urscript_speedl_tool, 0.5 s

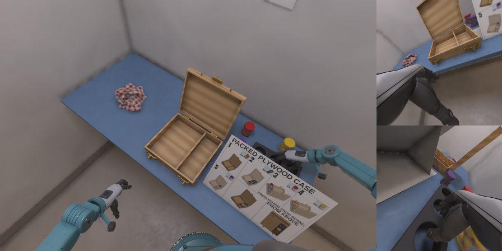R 528 884 351, -5 100 -7, -83 0 55, 49, tips 15 15 124, 21 79 125, 4 79 125. L -219 829 164, 16 98 -6, -20 -3 -98, 96, tips 15 12 123, 21 -106 124, 4 -106 125. Base. Camera 922, 5 84 54, 100 -6 0

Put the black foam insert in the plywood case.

speedl(in_tool([-0.002, -0.001, 0.018, 0.00, 0.00, 0.00]), a=5) # right
rq_move(129) # right
set_thumb([0.001, 0.005, 0.000]) # right
set_index([0.000, -0.005, 0.000]) # right
set_middle([0.000, -0.004, 0.000]) # right
speedl(in_tool([0.000, 0.000, 0.000, 0.00, 0.00, 0.00]), a=5) # left
rq_move(0) # left
set_thumb([0.000, 0.000, 0.000]) # left
set_index([0.000, 0.000, 0.000]) # left
set_middle([0.000, 0.000, 0.000]) # left
set_base([0.000, 0.000, 0.000])
